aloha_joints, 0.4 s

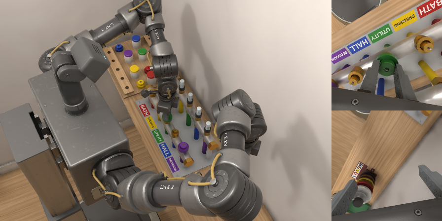R joints 154 43 -131 122 -75 41 -152, 405 -335 387, 0 0 -100, 76 65 0, 110. L joints 104 8 -108 123 -69 3 157, 391 70 139, 0 0 -100, 72 69 0, 26. Torso joints 736. Base. Camera -54 -722 1422, 28 51 -81, 87 -50 -1
[1.818, 0.145, -1.885, 2.147, -1.205, 0.057, 2.737, 0.24, 2.694, 0.744, -2.282, 2.125, -1.311, 0.721, -2.661, 1.00, 0.736, 0.000, 0.000, 0.000]

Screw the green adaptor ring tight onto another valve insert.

[1.828, 0.149, -1.877, 2.148, -1.208, 0.072, 2.737, 0.14, 2.693, 0.743, -2.282, 2.123, -1.311, 0.721, -2.663, 1.00, 0.737, 0.000, 0.000, 0.000]
